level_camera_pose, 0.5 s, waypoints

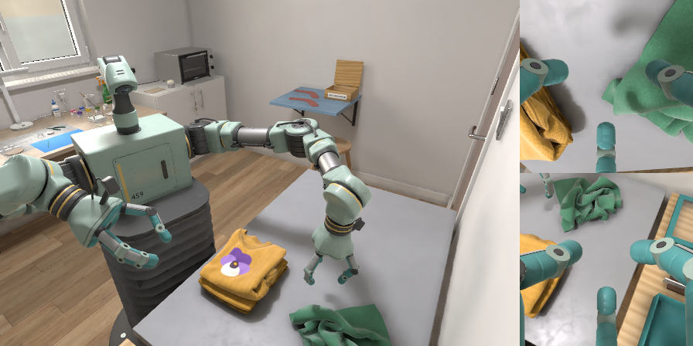R -199 393 407, 81 56 -15, -43 42 -80, 45, tips 0 -31 147, 26 15 147, -26 16 147. L 144 590 531, -11 99 6, 91 12 -40, 69, tips 0 43 147, 37 -21 147, -36 -21 147. Base. Camera 1483, -1 50 87, 100 2 0
R450598352581556485457542420045t500500500i500500500m500500500 L536647383489599506591512460069t500500500i500500500m500500500 B500500500

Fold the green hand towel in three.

Rt500499500i500501500 L554657380501600498593498464049t500490500i491506500m509506500
